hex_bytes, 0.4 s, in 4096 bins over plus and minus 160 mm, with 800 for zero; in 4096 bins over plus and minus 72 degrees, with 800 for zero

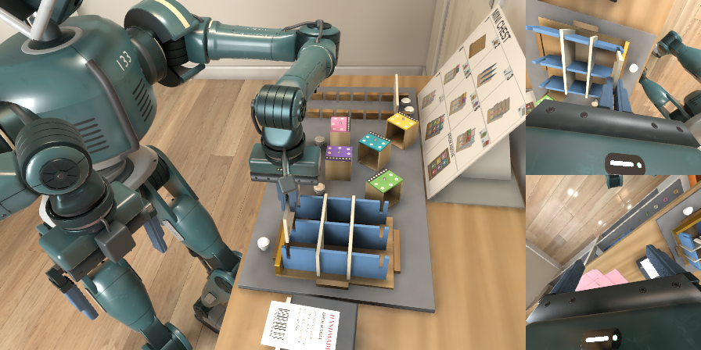R -236 449 312, 0 100 0, 60 0 80, 110. L -16 548 509, -1 100 1, -98 -1 21, 5. Base. Camera 706, -8 68 73, 99 11 0

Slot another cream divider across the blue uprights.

80080080080080080000086180D85E800800800FFF800800800
